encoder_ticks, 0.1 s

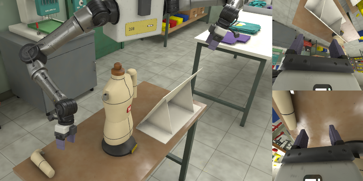R joints -27 60 -2 102 40 -61 -15, 304 -552 75, 17 -19 -97, -54 81 -25, 64. L joints 103 68 -102 128 113 -80 -74, 363 257 419, -21 -27 -94, 76 -65 2, 78. Torso joints 426. Base. Camera 1152 -762 877, -70 49 -53, 56 83 3
1738,2730,2026,3212,2500,1350,1877,64,3222,2817,886,3504,3330,1141,1211,78,426,0,0,2048

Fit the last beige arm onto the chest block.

1777,2738,2045,3104,2638,1376,1819,64,3222,2817,886,3504,3330,1141,1211,78,426,0,0,2048
